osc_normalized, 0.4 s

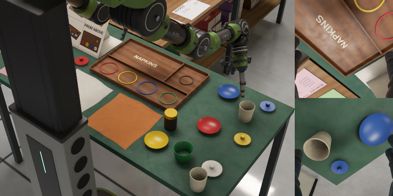R 639 -299 929, 0 0 -100, 65 76 0, 126, tips 0 -75 146, 12 74 147, -12 74 147. L 630 225 955, 0 0 -100, -69 73 0, 126, tips 0 75 145, 12 -74 147, -12 -74 147. Base. Camera -735 -890 2168, 58 45 -67, 61 -79 -1

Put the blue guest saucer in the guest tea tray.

[0.077, 0.051, 0.020, 0.004, 0.007, 0.441, -1.00, 0.000, 0.000, 0.000, 0.000, 0.000, 0.000, 0.000, 0.000, 0.000, -0.135, 0.077, -0.026, -0.003, -0.002, -0.412, -1.00, 0.000, 0.000, 0.000, 0.000, 0.000, 0.000, 0.000, 0.000, 0.000, 0.000, 0.000, 0.000]
